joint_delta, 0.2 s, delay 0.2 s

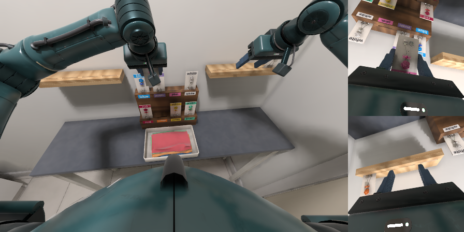R joints 79 58 -53 110 68 -88 39, 539 -276 351, 63 7 -78, -10 99 1, 63. L joints 95 28 -75 110 61 -102 81, 508 82 338, 62 6 -78, -11 99 -1, 55. Torso joints 376. Base. Head 0 48. Camera 108 0 542, 67 0 -74, 0 -100 0

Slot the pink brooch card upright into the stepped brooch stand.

R486553527427535540386500 L503387483410481496523497 B500500500 E500499
